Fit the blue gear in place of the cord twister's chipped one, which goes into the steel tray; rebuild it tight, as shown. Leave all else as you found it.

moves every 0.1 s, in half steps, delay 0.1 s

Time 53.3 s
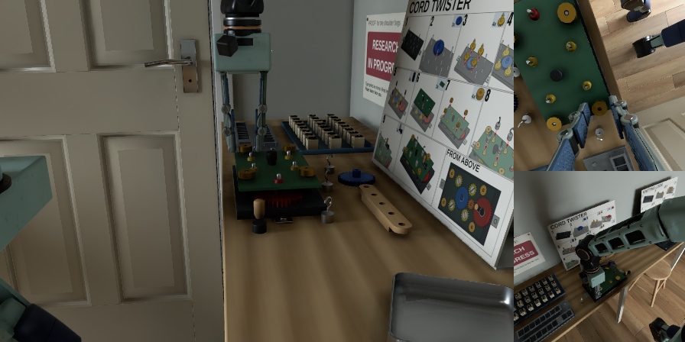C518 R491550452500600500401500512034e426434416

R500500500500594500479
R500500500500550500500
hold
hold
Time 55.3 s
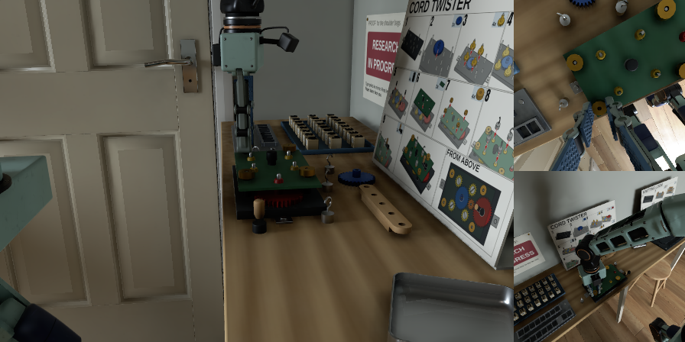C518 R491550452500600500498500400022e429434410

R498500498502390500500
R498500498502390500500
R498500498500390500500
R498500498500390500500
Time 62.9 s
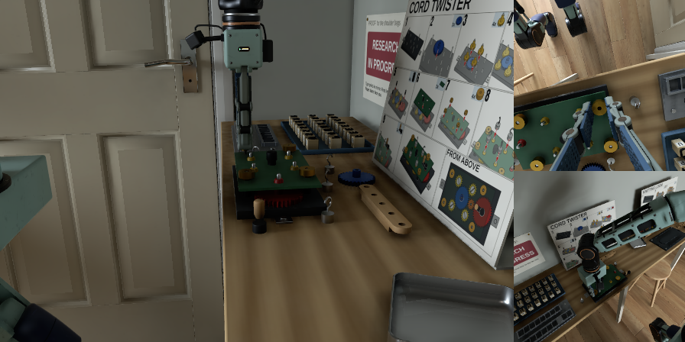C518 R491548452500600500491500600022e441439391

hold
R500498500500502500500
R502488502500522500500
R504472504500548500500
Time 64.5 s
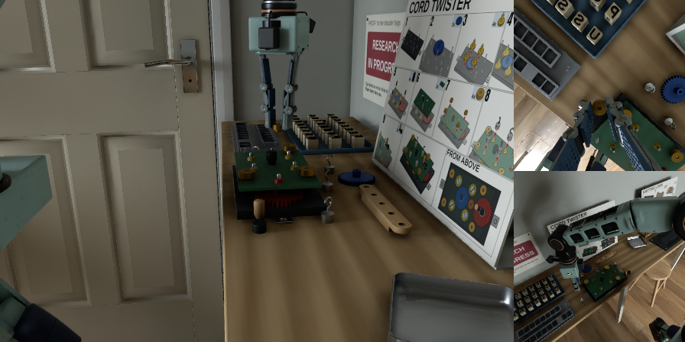C518 R508544468500600500577500436022e446444415

R515522513500606498500
R511530509500604498500
R505544506500578500500
R502556502500544500500
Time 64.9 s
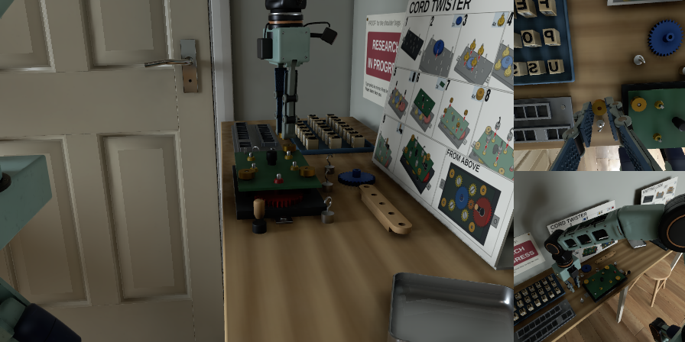C518 R511549470500600500520500402022e446446420

R502554498500518498500
R500540500
R498524500500500500500
hold
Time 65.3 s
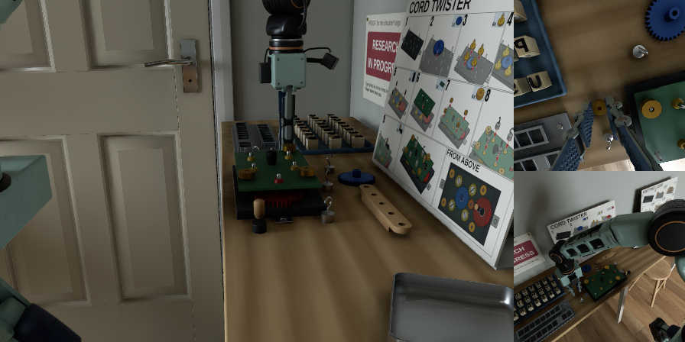C518 R511560470500600500507500400022e449449423

hold
R500500500500500500512
hold
hold
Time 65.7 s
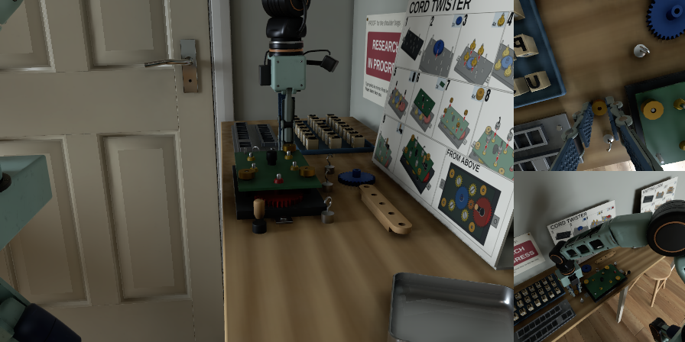C518 R511560470500600500507500400028e449450423

hold
hold
R500482500
R500460500500502500500
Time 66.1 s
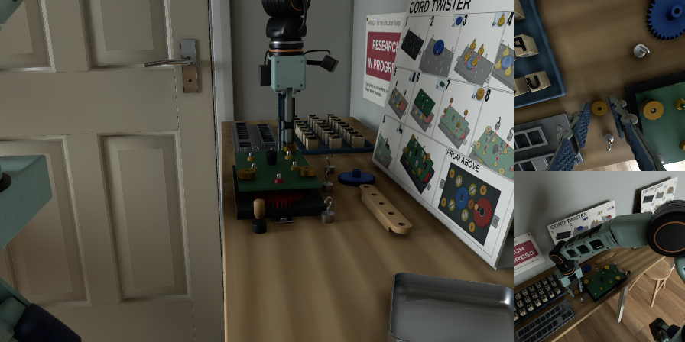C518 R511560470500600500507500400034e449450423

R500448498500520500500
R500448498500544500500
R501458494500568502500
R501468488500586502500
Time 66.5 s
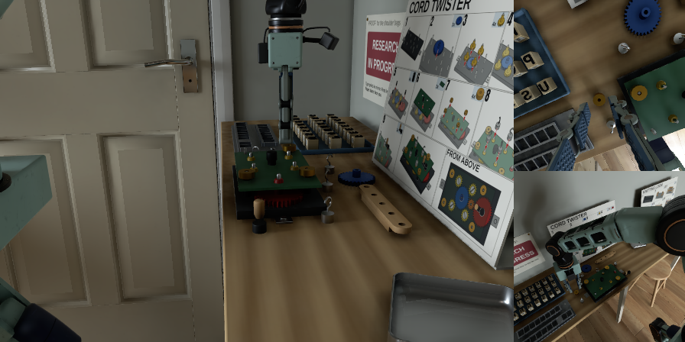C518 R511548469500600500476500403034e444446423

R502478482500592500500
R500482476498594500500
R501490470498594500500
R501494466500594500500
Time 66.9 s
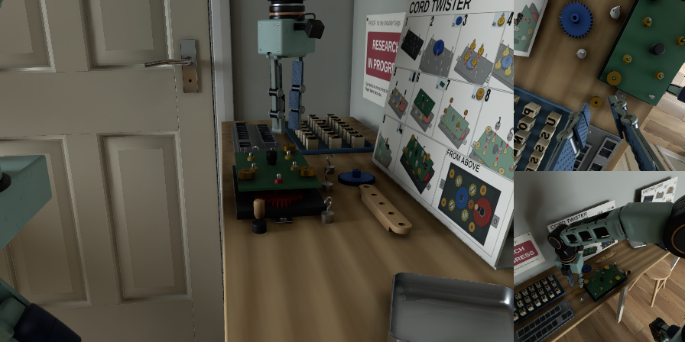C518 R511544465500600500423500436034e441443424

R500498460500594500500
R502500458500596500500
R500502464500586502500
R501504468500578502500
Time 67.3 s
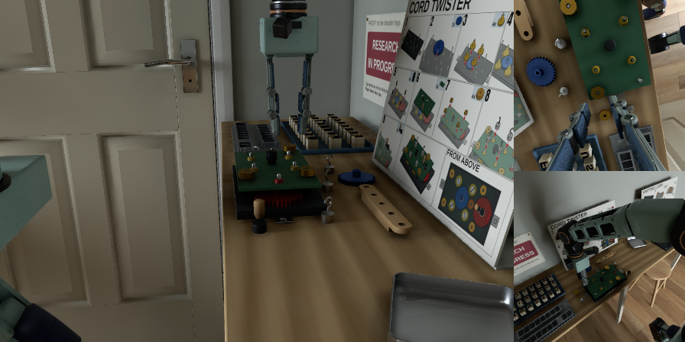C518 R511544457500600500400500502034e437441423

R502502480498552500500
hold
hold
hold
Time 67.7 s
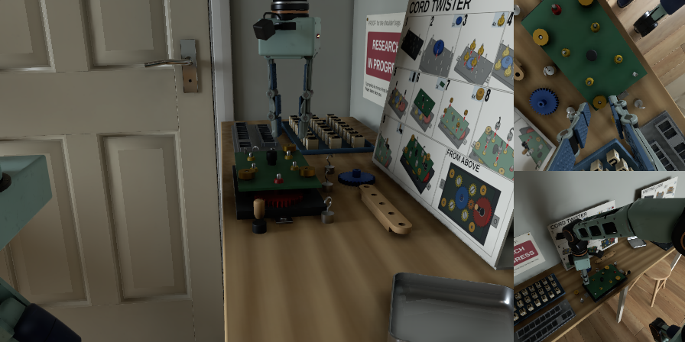C518 R511544453500600500405500532034e435440424

R498514500500500500500
R498526500
R500528500
R500522500
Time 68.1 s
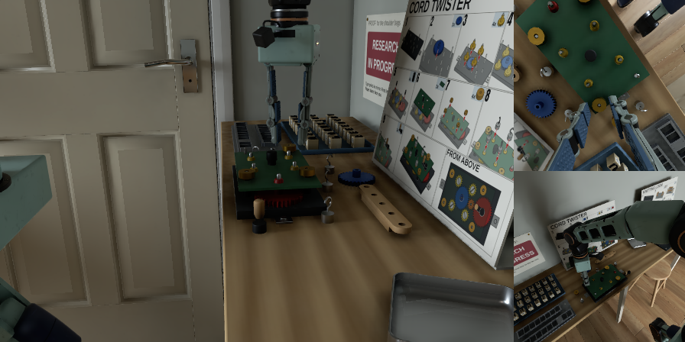C518 R511548453500600500405500532034e436441424

R500514498
R500506500500500500479
hold
hold
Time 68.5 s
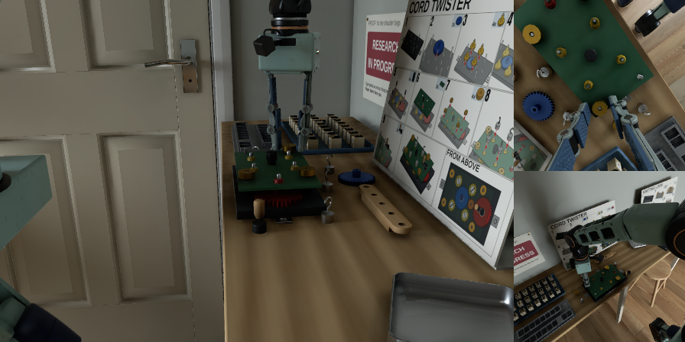C518 R511550453500600500405500532031e437442425

hold
hold
hold
R500500500500492500500
